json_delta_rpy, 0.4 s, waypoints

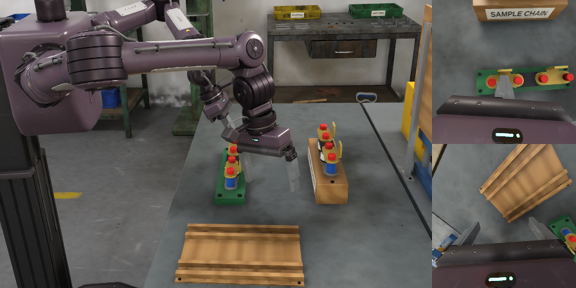R 550 -366 182, 17 -5 -99, -69 71 -15, 110. L 515 71 107, 45 -14 -88, -30 -95 0, 0. Base. Camera 387 -1262 684, 5 91 -41, 100 -7 -4

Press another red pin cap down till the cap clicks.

{"right": {"position": {"x": 0.9, "y": -0.7, "z": -0.4}, "rotation": {"roll": 0.1, "pitch": 0.0, "yaw": 0.0}}, "left": {"position": {"x": -5.8, "y": -38.5, "z": -12.0}, "rotation": {"roll": -0.1, "pitch": -0.3, "yaw": -0.6}}, "base": {"forward": 0.0, "left": 0.6, "turn_left": 0.0}}
